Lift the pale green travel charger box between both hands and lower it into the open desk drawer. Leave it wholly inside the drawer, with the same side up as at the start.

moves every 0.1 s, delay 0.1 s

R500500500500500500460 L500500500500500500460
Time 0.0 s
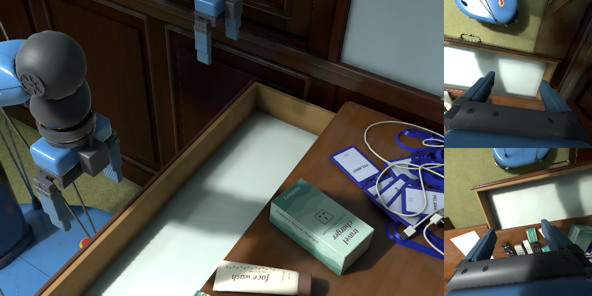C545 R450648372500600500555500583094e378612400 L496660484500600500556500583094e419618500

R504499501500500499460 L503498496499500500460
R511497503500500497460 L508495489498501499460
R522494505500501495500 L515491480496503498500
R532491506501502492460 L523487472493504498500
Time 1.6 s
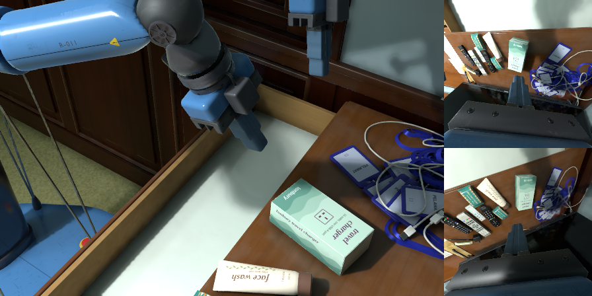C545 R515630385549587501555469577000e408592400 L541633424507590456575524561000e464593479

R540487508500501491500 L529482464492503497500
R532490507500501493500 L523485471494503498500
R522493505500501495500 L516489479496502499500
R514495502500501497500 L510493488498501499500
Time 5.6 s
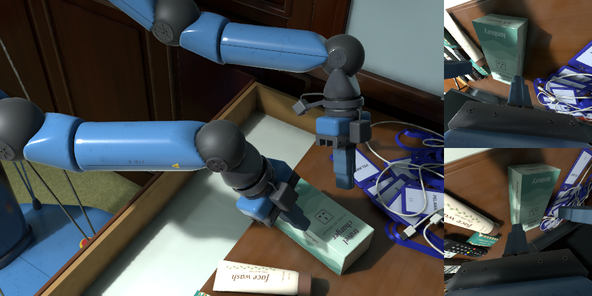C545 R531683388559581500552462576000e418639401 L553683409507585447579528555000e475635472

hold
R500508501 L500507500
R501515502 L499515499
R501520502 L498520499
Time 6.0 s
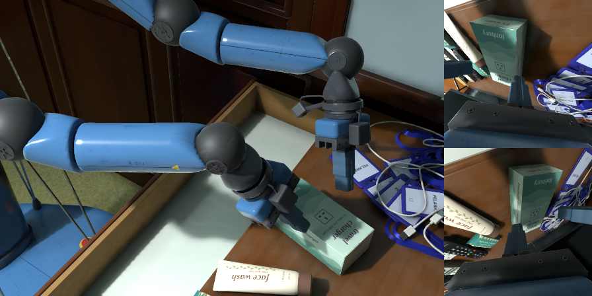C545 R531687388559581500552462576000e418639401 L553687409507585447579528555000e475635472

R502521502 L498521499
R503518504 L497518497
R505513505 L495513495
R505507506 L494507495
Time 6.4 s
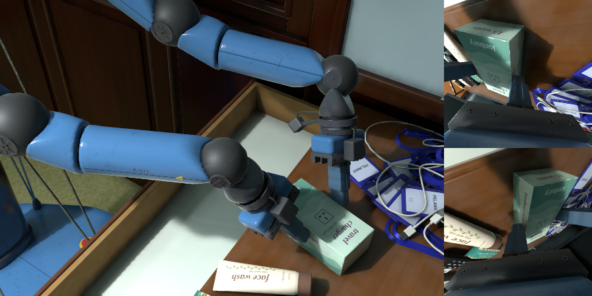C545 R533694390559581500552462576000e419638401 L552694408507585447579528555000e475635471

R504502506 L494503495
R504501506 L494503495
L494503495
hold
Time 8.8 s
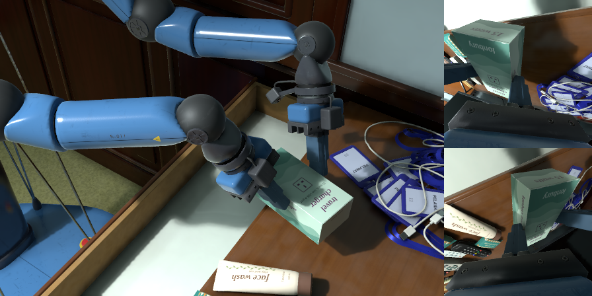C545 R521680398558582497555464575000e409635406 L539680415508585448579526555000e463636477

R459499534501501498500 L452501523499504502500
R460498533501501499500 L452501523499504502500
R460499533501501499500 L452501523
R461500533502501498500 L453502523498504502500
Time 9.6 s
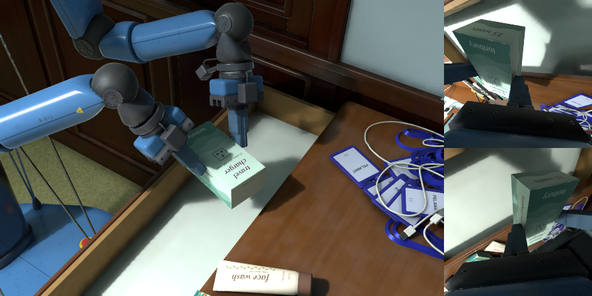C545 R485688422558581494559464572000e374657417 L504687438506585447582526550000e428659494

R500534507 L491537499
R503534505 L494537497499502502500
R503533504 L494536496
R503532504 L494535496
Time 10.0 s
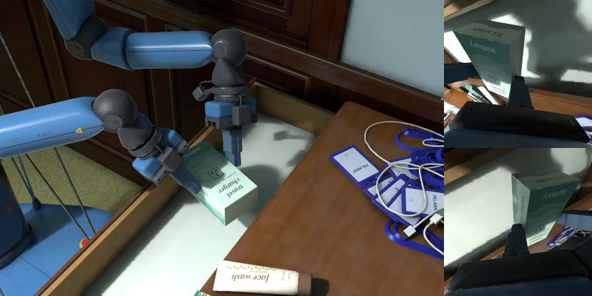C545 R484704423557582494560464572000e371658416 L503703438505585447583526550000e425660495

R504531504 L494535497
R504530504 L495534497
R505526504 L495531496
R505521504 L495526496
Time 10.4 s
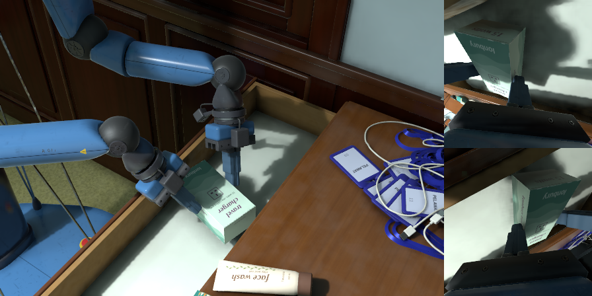C545 R484718423557582494559464572000e372658416 L503716438504585447583527549000e425660496

R505514504 L495519497
R504508505 L495512497
R504502504 L495506497
R504501504 L494503496
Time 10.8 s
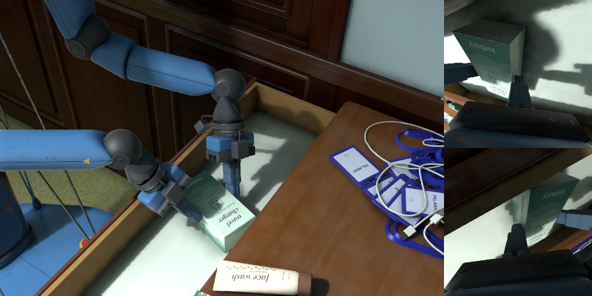C545 R484724423558581494559463572000e373658417 L503723438505585447583526550000e426659495

hold
hold
R499500500 L499501500
R495498497 L503499503
R494490494 L505491505
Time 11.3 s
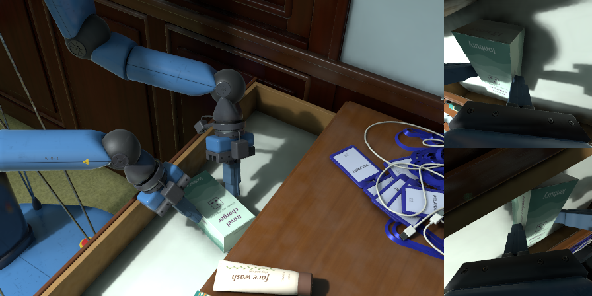C545 R484724423559581495559462572000e371658416 L503723439504584447583527549000e427659495

R493479494500500500540 L507479505500501501540
R492468494500500500540 L508468506500500500540
R491460493500500500540 L508460507500500500540
R491456492500500500540 L508456507500500500540
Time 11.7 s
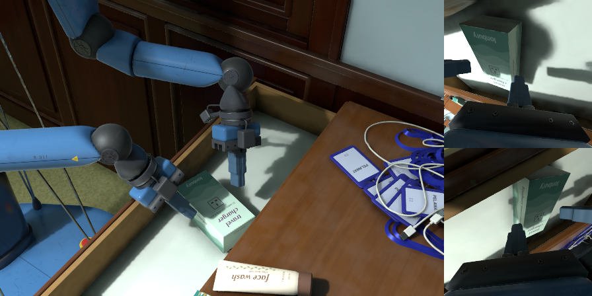C545 R481715420559581495558462572000e367659415 L506715441503584446583528549000e428659495

R491456492500500500540 L510455507500500500540
R491459493500500500540 L510459507500500501540
R492464493500500500540 L508464506500500501540
R494473495500500500536 L506474505500500500540
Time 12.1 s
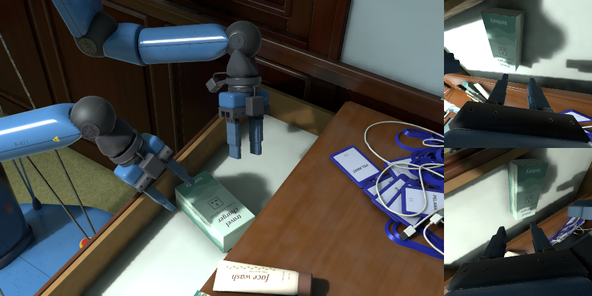C545 R476694417559580495558462572065e363660414 L511694444503584446583528549056e433657495

R496482497 L504483503500501500531
R498491498 L502491501
hold
hold
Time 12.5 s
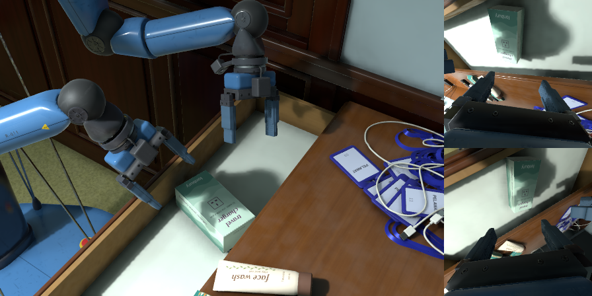C545 R475688415559581495558462572094e363660414 L512688445503584447583528548094e435657495

hold
hold
hold
hold
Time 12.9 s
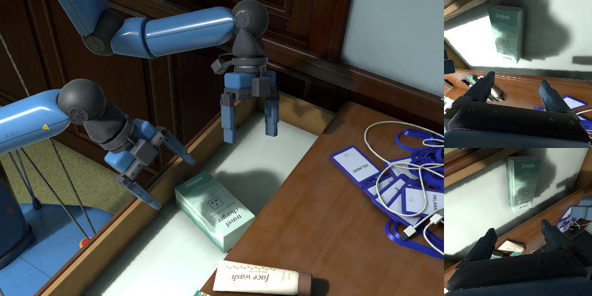C545 R475688415559581495558462572094e363660414 L512688445503584446583528548094e435657495

hold
hold
hold
hold
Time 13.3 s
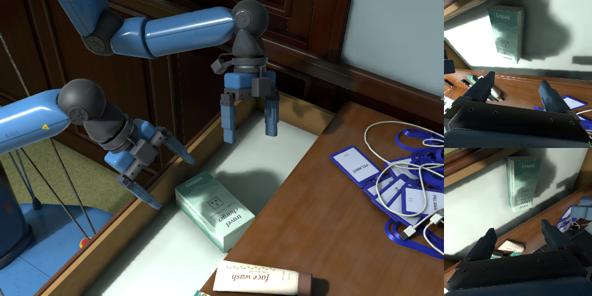C545 R475688415559581495558462572094e363660414 L512688445503584446583528548094e435657495

done
